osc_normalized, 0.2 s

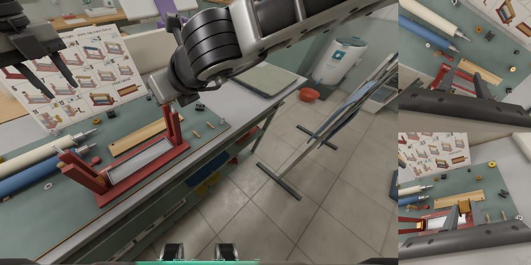R 419 79 1096, 54 46 -71, 65 -76 0, 28. L 419 328 1119, 0 0 -100, 82 -57 0, 43. Base. Head 0 50. Camera 117 -1 1311, 64 0 -77, 0 -100 0

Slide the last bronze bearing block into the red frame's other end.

[0.005, -0.007, -0.101, 0.000, 0.000, 0.000, 0.99, 0.000, 0.000, 0.000, 0.000, 0.000, 0.000, 0.21, 0.000, 0.000, 0.000, 0.000, 0.000]
